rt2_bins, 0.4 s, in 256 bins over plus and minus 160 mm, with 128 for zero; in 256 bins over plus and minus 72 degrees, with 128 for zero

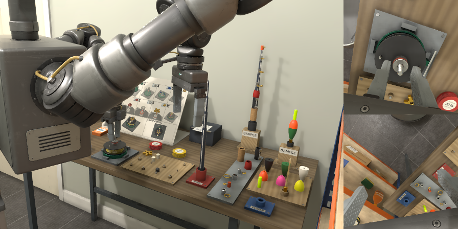R 356 -269 314, -1 0 -100, 26 97 0, 110. L 405 211 79, 1 -1 -100, 90 44 0, 32. Camera -159 -835 561, 60 73 -31, 78 -62 4

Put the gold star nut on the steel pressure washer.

0 128 128 128 128 128 128 0 165 99 124 128 128 111 139
